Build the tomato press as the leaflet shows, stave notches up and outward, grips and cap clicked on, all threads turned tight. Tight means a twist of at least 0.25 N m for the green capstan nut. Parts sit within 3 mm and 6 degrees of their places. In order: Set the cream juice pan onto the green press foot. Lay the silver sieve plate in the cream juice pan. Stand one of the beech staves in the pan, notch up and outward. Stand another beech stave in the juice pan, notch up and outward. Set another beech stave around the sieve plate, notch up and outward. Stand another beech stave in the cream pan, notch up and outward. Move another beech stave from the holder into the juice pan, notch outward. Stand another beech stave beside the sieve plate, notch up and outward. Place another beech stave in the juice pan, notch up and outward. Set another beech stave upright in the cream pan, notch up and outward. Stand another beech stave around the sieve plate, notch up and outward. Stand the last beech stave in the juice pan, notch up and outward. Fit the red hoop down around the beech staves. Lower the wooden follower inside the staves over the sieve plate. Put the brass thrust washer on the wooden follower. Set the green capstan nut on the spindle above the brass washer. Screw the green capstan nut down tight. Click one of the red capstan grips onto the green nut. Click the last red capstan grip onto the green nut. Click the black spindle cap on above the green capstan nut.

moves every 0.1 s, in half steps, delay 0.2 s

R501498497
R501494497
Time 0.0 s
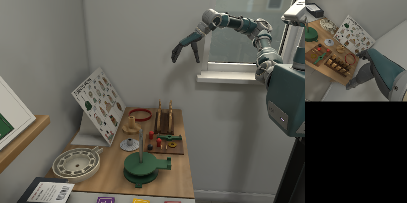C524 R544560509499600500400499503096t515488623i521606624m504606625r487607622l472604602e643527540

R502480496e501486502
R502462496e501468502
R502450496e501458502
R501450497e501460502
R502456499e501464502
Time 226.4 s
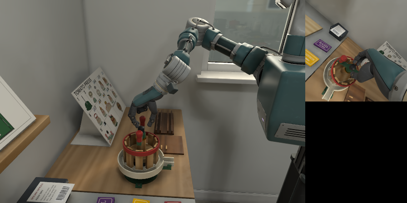C524 R495594414499600500400499503028t515526624i524568625m506569625r490542557l478540552e549524489

R509518496i500501500r500499507l501500505
R503524498
R502520499r500499503l501500504
R504514499m500502501r500500501
R504500499i500502501
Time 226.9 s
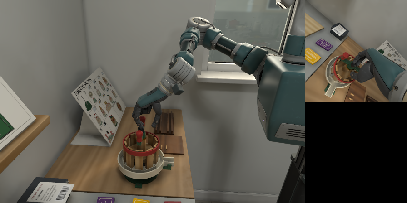C524 R496596414497600500400497503028t515525624i524568625m506568624r490540565l479539558e549524489

R502486499
R489486498i500501501
R476492497
R476508497i500499500
R482518498e491508494
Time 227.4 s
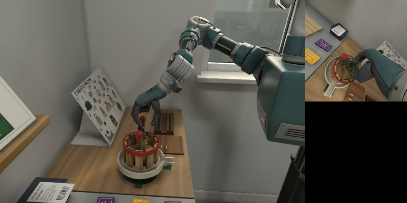C524 R494594414499600500400499503030t515525624i524570626m506570625r490540566l479539559e549524488

R491524497
R496522498
R501514497
hold
R503500498
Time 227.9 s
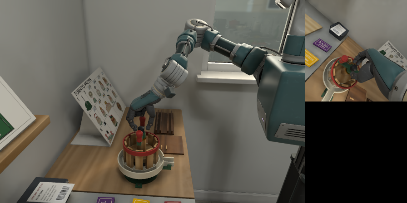C524 R491599414499600500400499503029t515525624i524569626m506570625r490540566l479539559e547526487

hold
Rt500502500i500496500m500497500
R501502497t500508500i500494500m500491500
R501504497t500509500i500494500m500495500
Rt500504500i500493500
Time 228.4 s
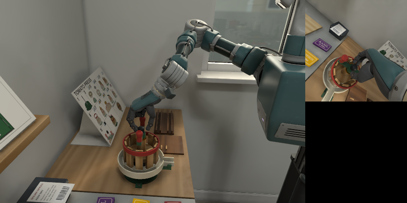C524 R491599414499600500400499503023t515528624i524566626m506566626r490540566l479539559e547526487

R502504496i499497499m500497499
Rt501509497i499494498m500493498r500500498l500500498
R503502498t502516494i498492496m500490496r500500497
R503498498t502519493i498491497m499490496r500500497l501500497
R503496498t502518494r500500497
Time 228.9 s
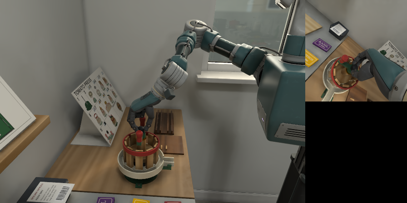C524 R491600414499600500400499503016t515531624i524562625m506564625r490540564l479539558e547527487

R503494498r500500497l501501498
R503492498i499490497m500490496r500500497l500500498
Rt502517494r500500497l500500498
hold
Rr500501497l500501498
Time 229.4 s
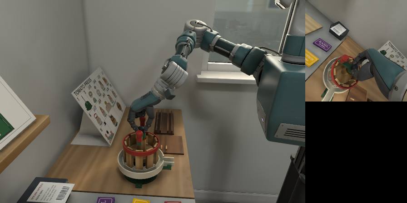C524 R491600414499600500400499502016t515532624i524562625m506564625r490540559l479540554e547527487

hold
Rt501512496i498493498m500492497l500500499
Rt500504499i499498499m500497499r500500501l500499501
R501492497t500499500i500501500m500501500
R501490497t500499500m500501500r500499501
R502486499t500498500i500501500m500501500
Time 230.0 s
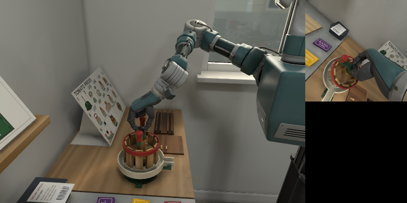C524 R491599414499600500400499503018t515531624i524564626m506565626r490541558l478540553e547527487

R504466499t500498500i500502500m500502500
R511444502t500494500i500506499m500505499r500500501l501500501e522466507
R535428513t500492500i500507499m500506499r500500503l500500503
R559428523i500505500r500500504l500500503
R564438527r500499503l500500503
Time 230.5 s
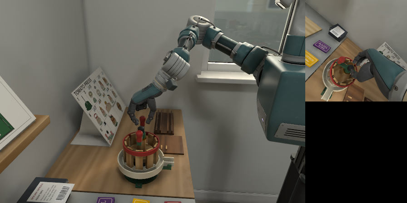C524 R494589415499600500400499503030t515525624i524570625m506571625r490540560l479540555e552520489

R553450522r500500502
R531472510r500500502l500500502
Rr500500502
Rr500500502
Rl501500501
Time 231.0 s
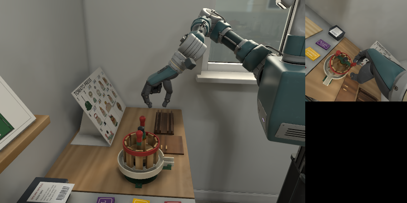C524 R505578420498600500400498503035t514522624i524572625m506572625r490539564l478539558e562516496

Rr500501501
R503498498
hold
hold
R502498496
hold
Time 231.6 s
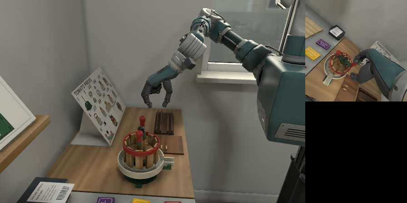C524 R505578420499600500400499503035t514522624i524572625m506572625r490540566l479539559e561516496

hold
hold
hold
hold
hold
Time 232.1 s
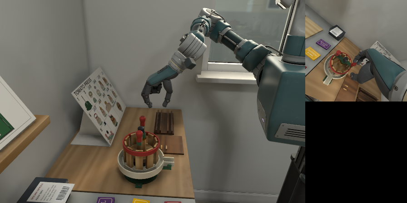C524 R505578420499600500400499503035t514522624i524572625m506572625r490540566l479539559e562516496

done
